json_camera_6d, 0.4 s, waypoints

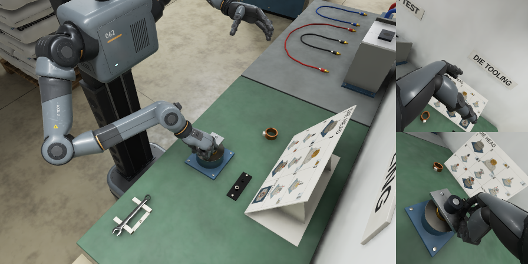R 19 77 1026, 3 66 75, 98 13 -16, 0, tips 16 36 106, 25 58 107, 6 44 72, -13 40 64. L 171 -323 899, 1 90 -43, -100 3 5, 96, tips 17 13 122, 29 -106 123, 6 -107 125, -18 -107 121. Base. Camera 918, -3 -65 -76
{"right": {"position": [0.019, 0.077, 1.026], "rotation": [0.206, -0.740, 0.640, 0.978, 0.134, -0.160], "gripper": 0.000, "thumb": [0.016, 0.036, 0.106], "index": [0.025, 0.058, 0.107], "middle": [0.006, 0.044, 0.072], "ring": [-0.013, 0.040, 0.064]}, "left": {"position": [0.171, -0.323, 0.899], "rotation": [-0.061, -0.426, -0.903, -0.998, 0.031, 0.053], "gripper": 0.096, "thumb": [0.017, 0.013, 0.122], "index": [0.029, -0.106, 0.123], "middle": [0.006, -0.107, 0.125], "ring": [-0.018, -0.107, 0.121]}, "base": [0.000, 0.000, 0.000]}

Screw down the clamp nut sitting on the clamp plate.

{"right": {"position": [0.018, 0.075, 1.025], "rotation": [0.851, -0.414, 0.324, 0.525, 0.629, -0.574], "gripper": 0.000, "thumb": [0.019, 0.048, 0.101], "index": [0.024, 0.047, 0.102], "middle": [0.006, 0.043, 0.068], "ring": [-0.013, 0.040, 0.061]}, "left": {"position": [0.171, -0.324, 0.900], "rotation": [-0.060, -0.427, -0.902, -0.998, 0.031, 0.052], "gripper": 0.096, "thumb": [0.017, 0.013, 0.122], "index": [0.029, -0.106, 0.124], "middle": [0.006, -0.107, 0.125], "ring": [-0.018, -0.107, 0.121]}, "base": [0.000, 0.000, 0.000]}
